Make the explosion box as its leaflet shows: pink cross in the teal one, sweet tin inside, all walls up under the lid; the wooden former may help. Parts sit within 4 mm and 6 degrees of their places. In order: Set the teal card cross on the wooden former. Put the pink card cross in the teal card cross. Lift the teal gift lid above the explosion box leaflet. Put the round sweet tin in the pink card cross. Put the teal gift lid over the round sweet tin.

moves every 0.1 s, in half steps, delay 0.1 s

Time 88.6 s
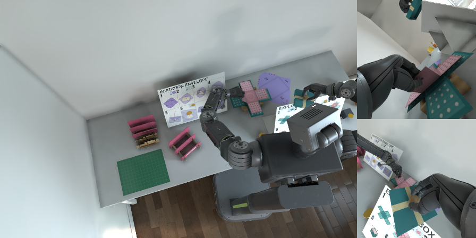C569 R657803396465591479449500586015t512524604i520551605m504553604r492536547l481535543e732748329 L586861429556581519419558490000t512467603i520458604m505460604r491464547l482464542e526798362

hold
hold
L501500494500502504500
L505504491497504510500
L505506491498506512500t502472485i497509496m498517488
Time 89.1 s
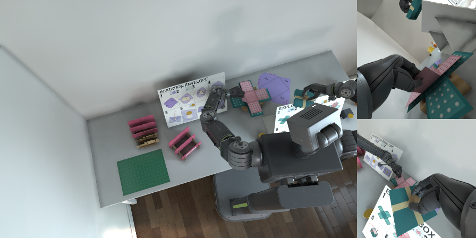C569 R657803396465591479449500586015t512524604i520551605m504553604r492536547l481535543e732748329 L586861428555581519419557490000t512467603i520458604m505460604r491464547l482464542e526798362

L504508493496506512500
L503508495498504508500
L500510496
L499508497
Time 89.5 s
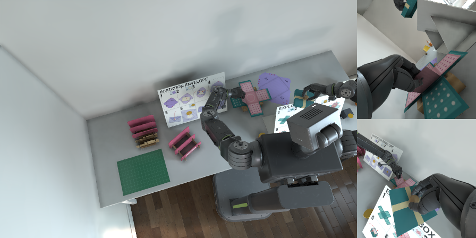C569 R657803396465591479449500586015t512524604i520551605m504553604r492536547l481535543e732748329 L587863428550585516415552492000t512466603i521458604m505460604r491464547l482464542e527797363

L497508496500498500500
L496504498500494500500
hold
L496500500502494501500
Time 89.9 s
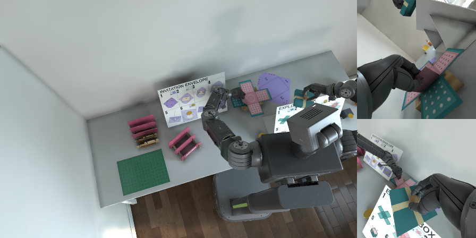C569 R657803396465591479449500586015t512524604i520551605m504553604r492536547l481535543e732748329 L586865428550585516415552490000t512466603i521458604m505460604r491464547l482464542e527798362

hold
hold
hold
L499500497500500500500
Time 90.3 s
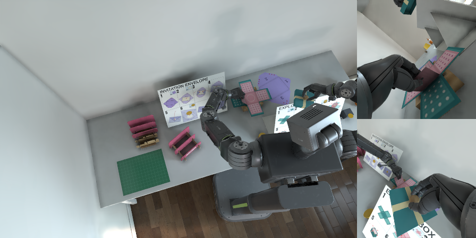C569 R657803396465591479449500586015t512524604i520551605m504553604r492536547l481535543e732748329 L586865428550585518415552489000t512467603i521458604m505460604r491464547l482464542e526798362

Lt502471484i496509495
hold
L498498499t501484494i499505498m499509495
L496496498t500501500i502501500m500501500
Li502500500m500499500
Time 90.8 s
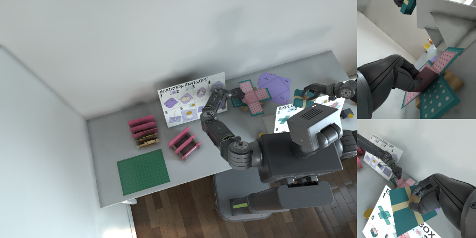C569 R657803396465591479449500586015t512524604i520551605m504553604r492536547l481535543e732748329 L586865428550585518415552489000t513467604i519457604m505459605r491464547l482464542e526798362

Lt499501500i501499500m500498500
L495496497t499501500i501498500m500497500
L493498496t499502500i501497500m500497500
L488500493t500509500i500489500m500488500r500501503l500501503
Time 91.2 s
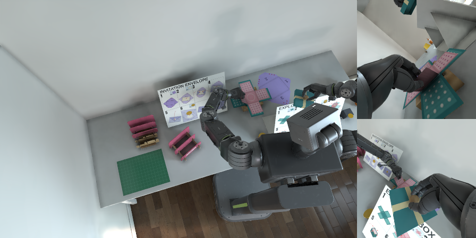C569 R657803396465591479449500586015t512524604i520551605m504553604r492536547l481535543e732748329 L585864428549585518415552489001t512470604i521455604m505456605r491464547l482464542e526798362

L482506490t500514500i499484501m500483500l500501502
L479508489t500517500i500481501m500480500r500502506l501502505
L477510488t500518500i499481501m500480500r500501503l501503503
L476510485t500519500i499482500m500481500l501501504
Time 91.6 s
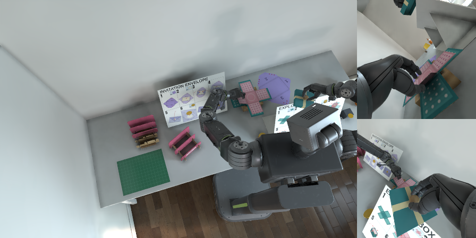C569 R657803396465591479449500586015t512524604i520551605m504553604r492536547l481535543e732748329 L583865427549585518415552489033t512484604i521438605m505438605r491466551l482466546e524798361

L475508484t500517500i499483500m500483500r500500502l500500503
L473500479t500510500
L471490473
L473470470r500500502
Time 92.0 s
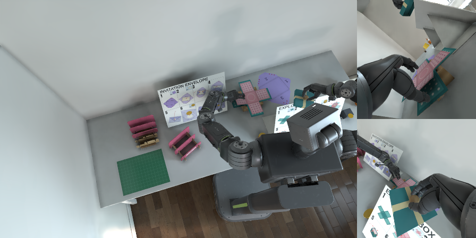C569 R657803396465591479449500586015t512524604i520551605m504553604r492536547l481535543e732748329 L578866424549585518415552489071t512503604i520419606m505419605r491466554l482467550e520798358

L480446469
L492428464498498499500
L506424451497494501500
L526444432494486503500
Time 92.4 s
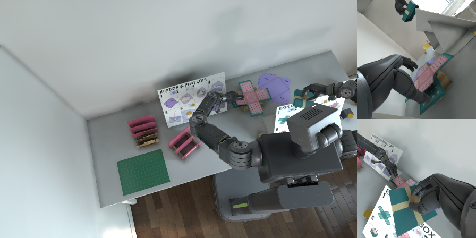C569 R657803396465591479449500586015t512524604i520551605m504553604r492536547l481535543e732748329 L577857418549586518415551487072t512503604i520419605m505419605r491466555l482467550e507792353

L544476410492476507500
L560506394488468509500
L569522385487464511500
L572526384487462511500
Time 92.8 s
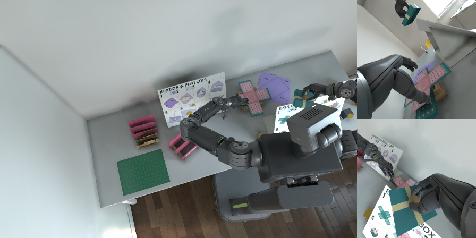C569 R657803396465591479449500586015t512524604i520551605m504553604r492536547l481535543e732748329 L584855405542589520415546473072t512503604i520419605m505418605r491466555l482467550e499789348

L569528385486462513500
L567530384486462513500
L567530384486462513500
L567530384486462513500
